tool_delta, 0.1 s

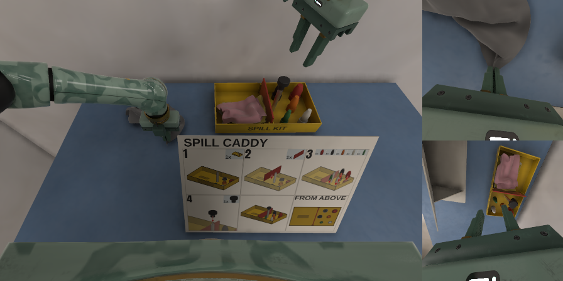R 198 246 384, 0 99 12, -42 -11 90, 39. L -154 553 369, -1 100 4, 100 1 -1, 2. Base. Head 0 57. Camera 596, 0 84 54, 100 0 0

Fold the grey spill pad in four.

R500500500 L479481499500498511499 B500500500
